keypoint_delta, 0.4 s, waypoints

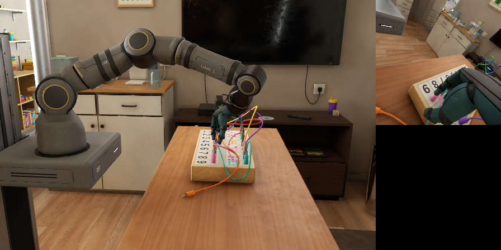R 83 305 977, -18 98 -6, -31 0 95, 16, tips 12 19 104, 13 59 105, 5 37 62. Base. Camera 465, 0 26 97, 100 0 0

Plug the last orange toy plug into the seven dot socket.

R467523491496494478476494478t500500500i500500500m500500499 B500500500
